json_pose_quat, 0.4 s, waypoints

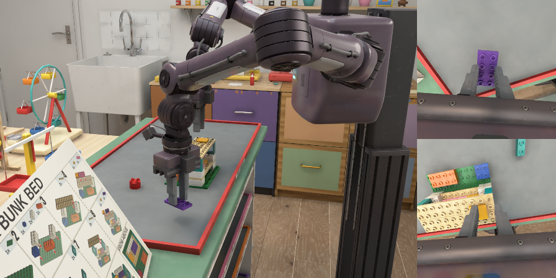R 411 -102 145, 0 0 -100, -40 -91 0, 25. L 477 227 69, 0 -1 -100, -71 -70 0, 25. Base. Camera 469 1173 530, -7 -95 -32, -100 7 0
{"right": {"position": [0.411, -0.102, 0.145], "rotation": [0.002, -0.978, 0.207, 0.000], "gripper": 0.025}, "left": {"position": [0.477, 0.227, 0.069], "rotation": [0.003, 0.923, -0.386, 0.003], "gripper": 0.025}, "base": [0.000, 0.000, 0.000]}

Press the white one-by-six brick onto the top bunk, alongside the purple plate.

{"right": {"position": [0.463, -0.211, 0.132], "rotation": [0.004, -0.913, 0.408, 0.001], "gripper": 0.030}, "left": {"position": [0.456, 0.137, 0.128], "rotation": [0.001, 0.828, -0.561, 0.003], "gripper": 0.014}}
